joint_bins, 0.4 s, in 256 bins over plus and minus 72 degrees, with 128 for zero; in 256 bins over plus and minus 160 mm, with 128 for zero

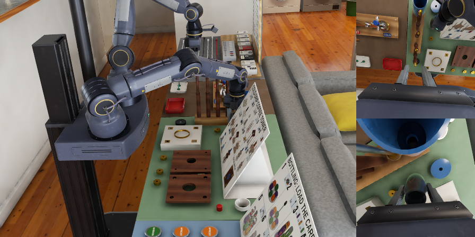R joints -28 90 12 39 -33 65 -20, 556 154 57, 0 0 -100, 92 -39 0, 58. L joints 8 9 11 112 -24 64 15, 381 252 304, -1 0 -100, 0 -100 0, 34. Torso joints 586. Base. Camera 474 -1479 933, -10 88 -46, 99 7 -7

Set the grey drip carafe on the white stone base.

126 122 128 135 129 128 131 114 128 128 128 128 128 128 128 79 128 128 128 128
